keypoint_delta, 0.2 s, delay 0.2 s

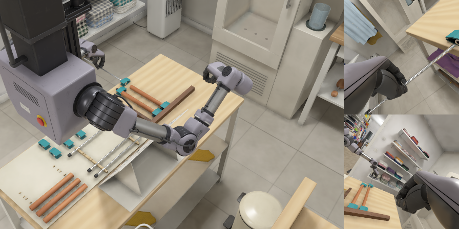R 209 1088 1249, -26 86 43, -45 -50 74, 0, tips 15 41 123, 21 51 125, 5 49 125, -12 41 60, -27 39 55. L -342 1412 1689, -2 100 1, -65 0 -76, 2, tips 15 -38 124, 21 -55 125, 5 -55 126, -12 -43 56, -28 -40 50. Base. Camera 2231, 4 73 69, 100 -5 0

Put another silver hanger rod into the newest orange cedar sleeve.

R500500500502502497498498503t501503499i500498499m500499500r500500500l500500500 L507501493504500503498500496t502480493i499511495m500510495r500500500l500501500 B500500500
